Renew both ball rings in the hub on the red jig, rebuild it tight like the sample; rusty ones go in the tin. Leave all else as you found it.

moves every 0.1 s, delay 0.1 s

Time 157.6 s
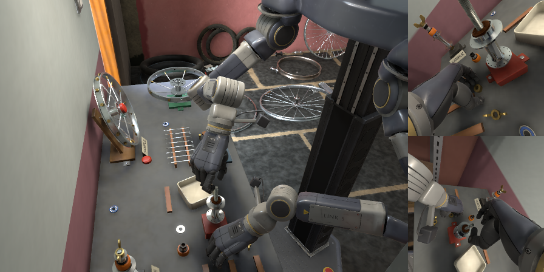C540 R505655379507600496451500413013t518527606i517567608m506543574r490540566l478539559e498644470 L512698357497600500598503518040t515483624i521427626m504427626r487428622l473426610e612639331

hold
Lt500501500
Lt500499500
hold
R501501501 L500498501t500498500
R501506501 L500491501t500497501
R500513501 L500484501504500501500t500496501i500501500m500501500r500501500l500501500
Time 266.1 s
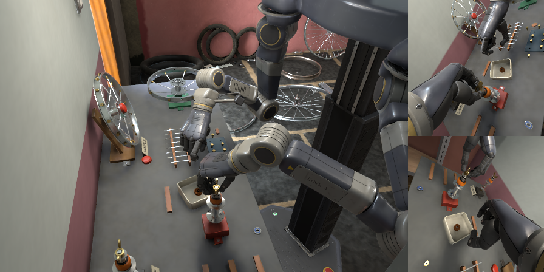C540 R493668419495599484467483407021t516522606i517572607m506544574r490540566l478539560e552668487 L505656379497600502587503451014t515470625i521440625m504441626r488446622l473443609e592628326

L498499502499500499500t500504500i500495500m500495500r500495500l500495500
L497498502499500499500t500512500i500488500m500487500r500486500l500484500
L497498502t500517499i500485500m500484500r500481500l500480501
L498498502499500499500t500512499i500488500m500487499l500484500
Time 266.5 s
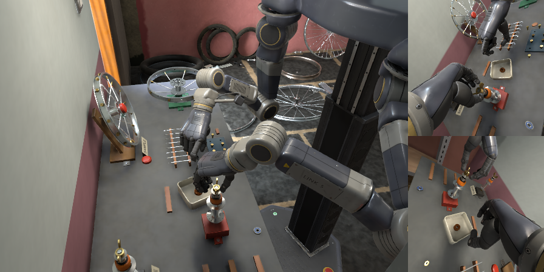C540 R493668419495599484466483407021t516522606i517572607m506544574r490540566l478539560e552668487 L504656380499600501587502451037t515481625i521428625m503429626r488432622l472428610e590627326

L498498502t500504500r500489500l500491500
L497498500
L491499495500500499500
L484499491
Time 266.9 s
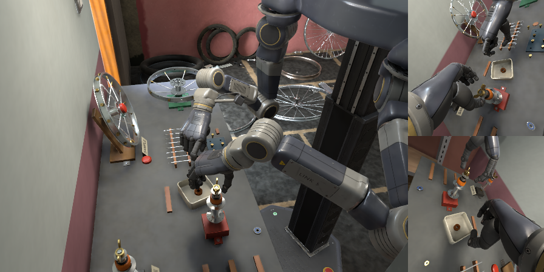C540 R493668419495599484466483407021t516522606i517572607m506544574r490540566l478539560e552668487 L501655378500600500587500451047t515485625i521422625m503422625r487422622l472419610e587626326

L479500498
L479500510e479493504
L487499520t499497499
L499499525
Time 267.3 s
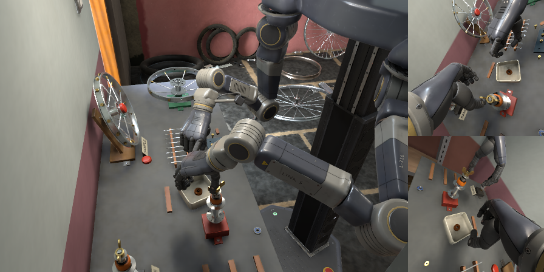C540 R493668418495599484466483407021t516522606i517572607m506544574r490540566l478539560e552668487 L494655383501600500587500451050t513488624i521422625m503422625r487422622l472419610e579623328

L512500522t501494499
L522500516t502495500
L526500503t504497500
L524500491t505500501
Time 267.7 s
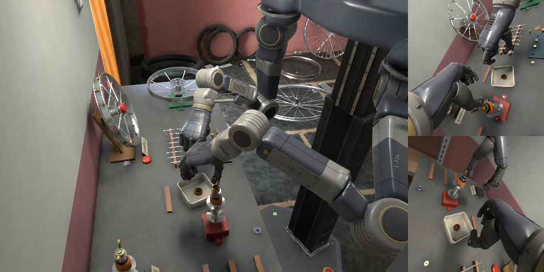C540 R493668419495599484466483407021t516522606i517572607m506544574r490540566l478539560e552668487 L500655387500600500587500450042t513480624i521422625m503422625r487421622l472419610e581625327

L514500480t504503501e521501493
L502501475t502504501e514498494
L489501479t499505501e501496498
L479500488e489495501
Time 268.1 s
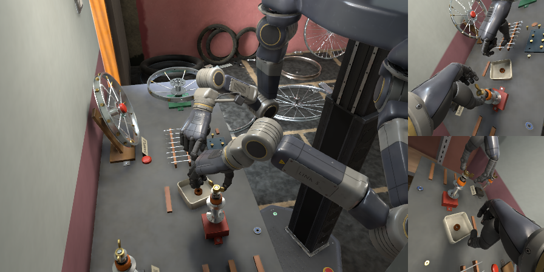C540 R493668419494599484467483407021t516522606i517572607m506544574r490540566l478539560e552669487 L502656379500600500587500451045t519483625i521422625m503422625r487421622l472419610e587625325

L476499501t496504500
L480499514t496501499
L490500522t496498499
L502499525t497495499
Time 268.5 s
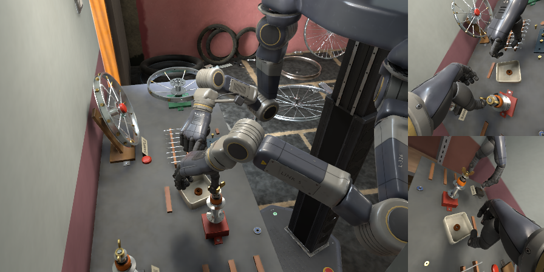C540 R493668418495599484467483407021t516522606i517572607m506544574r490540566l478539560e552668487 L494656383500600500587500451052t512489624i521422625m503422625r487421622l472419610e579624328

L515499521t500493500
L524500514t504494500
L526500501t506497501e519504494
L523501489t508501501e524502492
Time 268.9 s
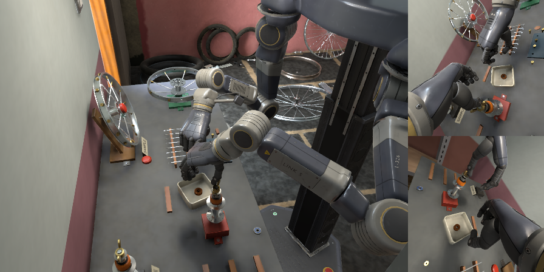C540 R493668419495599484466483407021t516522606i517572607m506544574r490540566l478539560e552669487 L501655387500600500587500450042t512479624i521422625m503422625r487421622l472419610e582625327

L512501479t506504501
L499501475t503505501
L486500481t500505500
L478500491t497504500
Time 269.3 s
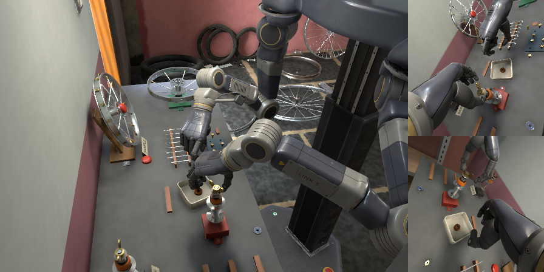C540 R493668419494599484466483407021t516522606i517572607m506544574r490540566l478539560e552668487 L501656378500600500587500451046t520483625i521422625m503422625r487421622l472419610e587625326

L477499505t495503500
L482499516t495500500
L493499523t496497500
L505499525t498495499e492499503
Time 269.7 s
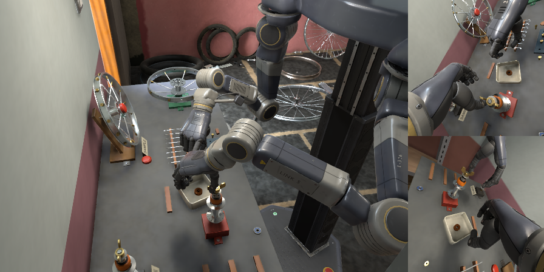C540 R493668418495599484467483407021t516522606i517572607m506544574r490540566l478539560e552668487 L494656384500600500587500451051t511489624i521422625m503422625r487421622l472419610e579624328

L518500520t501494499e504502499
L526500511t505495500e514504496
L526500497t507498501e521505494
L521501485t507502501e524504493
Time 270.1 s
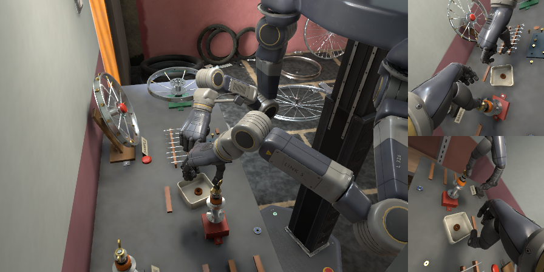C540 R493668419495599484466483407021t516522606i517572607m506544574r490540566l478539560e552668487 L503656386500600500587500450042t515479624i521422625m503422625r487421622l472419610e583625327

L509501478
L495501476t501505500
L483500483t499505500
L477500494
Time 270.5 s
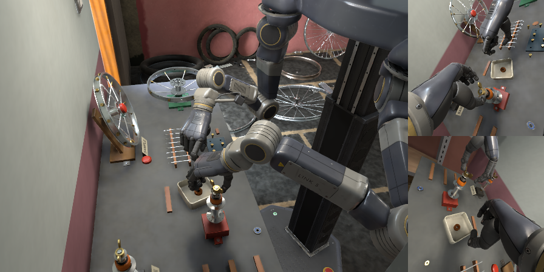C540 R493668419494599484467483407021t516522606i517572607m506544574r490540566l478539560e552669487 L499656377500600500587500451048t519486624i521422625m503422625r487421622l472419610e587625325

L478499509t496502500
L484499519
L497499524t496497500e486497504
L509499524t499494500
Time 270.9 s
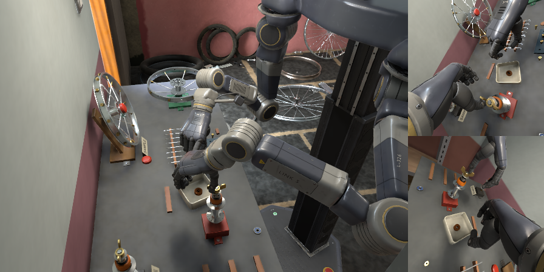C540 R493668418495599484466483407021t516522606i517572607m506544574r490540566l478539560e552669487 L494656384500600500587500451051t509488624i521422625m503422625r487421622l472419610e578623328

L519500516
L525500507t509496501
L523500497t510500501
R502499501500500501500 L516501491t507504501
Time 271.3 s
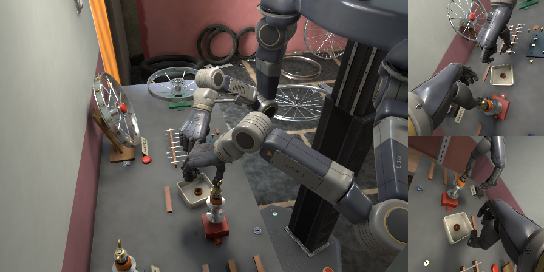C540 R493668419494599484466483407021t516522606i517572607m506544574r490540566l478539560e552669487 L502656386500600500587500450040t516477624i521422625m503422625r487421622l472419610e583625327

L509502489t505506501
L505502488t502509501
L502502488t499512501
L501502488t497515501
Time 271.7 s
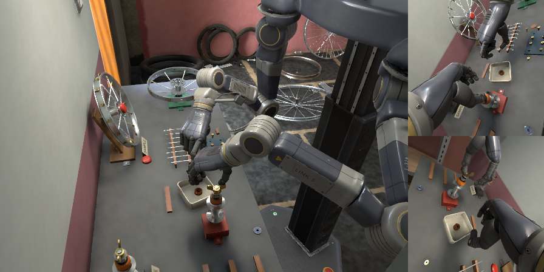C540 R493668419494598484467483407021t516522606i517572607m506544574r490540566l478539560e552669487 L503656383500600501587500450037t522475624i521422625m503422625r487421622l472419610e586626326

L502502490t493517501
Lt490518501
Lt488520501
Lt486522500
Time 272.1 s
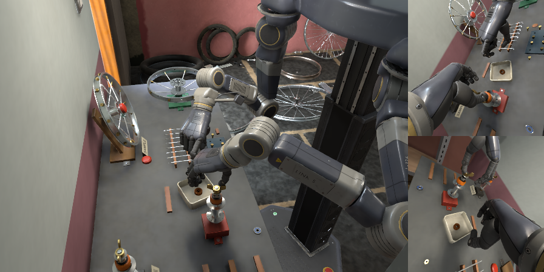C540 R493668419494598484467483407021t516522606i517572607m506544574r490540566l478539560e552669487 L502656382500600501587500451039t523476624i521422625m503422625r487421622l472419610e587626326

Lt485523499
Lt484524499
L503502492t483524498
Lt482521498
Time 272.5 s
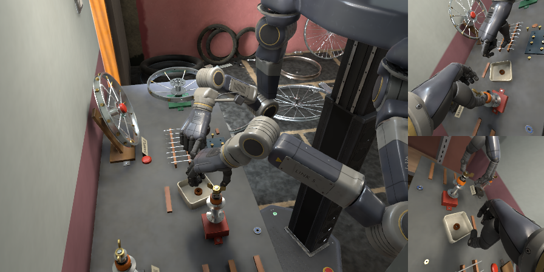C540 R493668419494598484467483407021t516522606i517572607m506544574r490540566l478539560e552669487 L503656382501600500587500451049t520487625i521422625m503422625r487421622l472419610e587626326

R501500498 Lt482515497
Lt483511497
Lt497495500
Lt509486502
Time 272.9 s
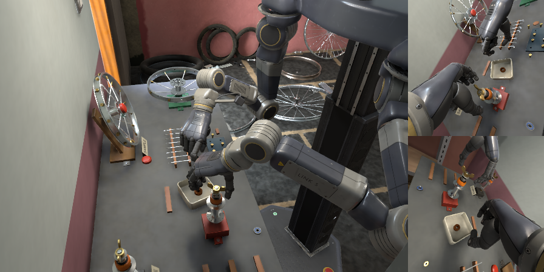C540 R493668418494599484467483407021t516522606i517572607m506544574r490540566l478539560e552669487 L503656380500600500587500451062t503500622i521422625m503422625r487421622l472419610e588626325

Lt511485502
R501499502 Lt508490501
Lt504495500
Lt505495500
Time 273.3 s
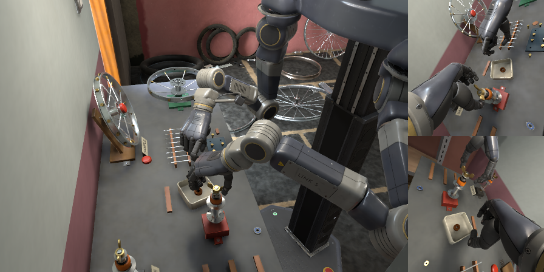C540 R493668418494599484467483407021t516522606i517572607m506544574r490540566l478539560e552669487 L503656380500600500587500451050t512488624i521422625m503422625r487421622l472419610e588626325

L502497505499500500500t505495500
L503494511498501500500t505495500e493492499
L504483511498501500500t505494500e491486497
L505467507t508494500e491481495
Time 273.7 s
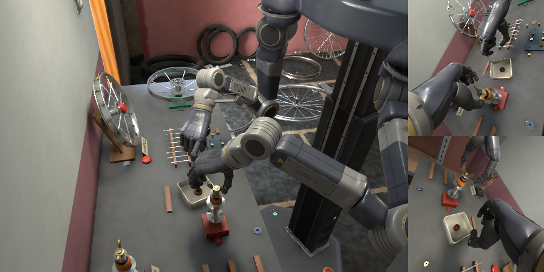C540 R493668418494599484467483407021t516522606i517572607m506544574r490540566l478539560e552668487 L504652381500600498586499450048t512485624i521422625m503422625r487421622l472419610e586623325

L511462494t510494500e501482492
L517469473t502499500e520487489
L522475461t498502500
L523478459t497503500
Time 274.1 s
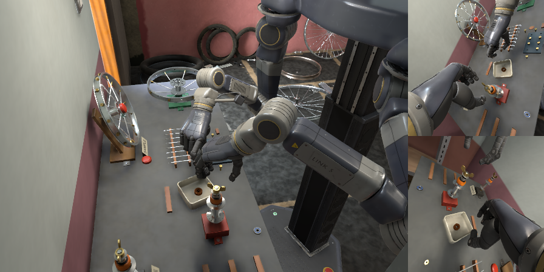C540 R493668419494598484467483407021t516522606i517572607m506544574r490540566l478539560e552669487 L510640372500600498587499450045t517482624i521422625m504422625r488421622l472419610e593617321

L519483466
L513487477
L508492489
L503497497
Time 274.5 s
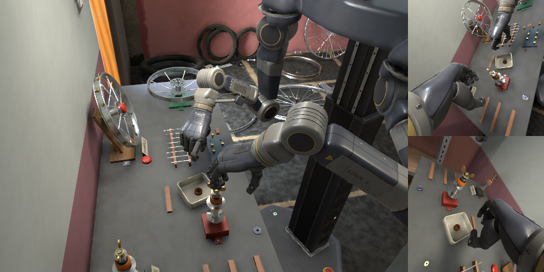C540 R493668419494599484467483407021t516522606i517572607m506544574r490540566l478539560e552669487 L516634361500600498586499450047t516484624i521422625m504422625r487421622l472419610e601616319

hold
hold
hold
hold
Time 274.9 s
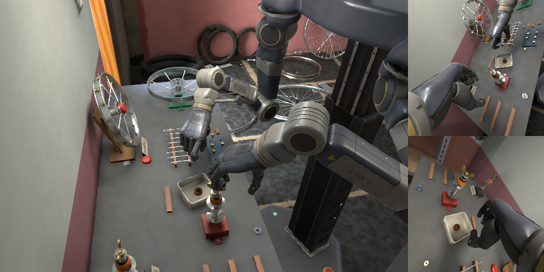C540 R493668419494599484467483407021t516522606i517572607m506544574r490540566l478539560e552669487 L516634361500600498586499450047t516484624i521422625m503422625r487421622l472419610e601616319

hold
hold
hold
hold
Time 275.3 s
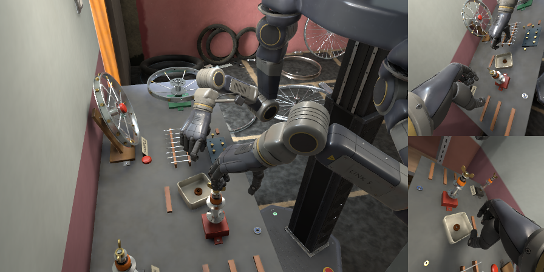C540 R493668419494599484467483407021t516522606i517572607m506544574r490540566l478539560e552669487 L516634361500600498586499450047t516484624i521422625m504422625r487421622l472419610e601616319

hold
hold
hold
hold
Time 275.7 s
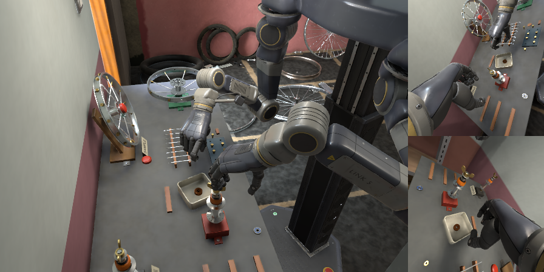C540 R493668419494599484467483407021t516522606i517572607m506544574r490540566l478539560e552669487 L516634361500600498587499450047t516484624i521422625m504422625r487421622l472419610e601616319

done
